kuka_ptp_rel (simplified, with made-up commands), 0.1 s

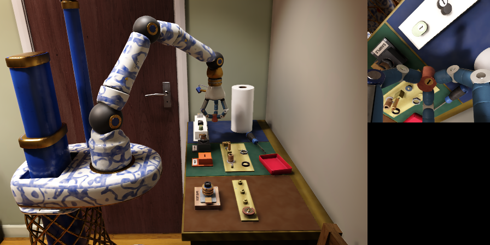R joints -49 30 -15 92 9 58 11, 447 307 111, 1 0 -100, 93 36 1, 21, tips 0 -20 132, 16 9 132, -16 8 132. Torso joints 459. Base. Camera 368 -919 554, -5 93 -35, 100 4 -4

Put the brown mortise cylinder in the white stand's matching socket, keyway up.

PTP_REL {A1 -2.22, A2 1.31, A3 0.07, A4 -2.09, A5 0.30, A6 0.80, A7 4.82}
GRIP(6.3)
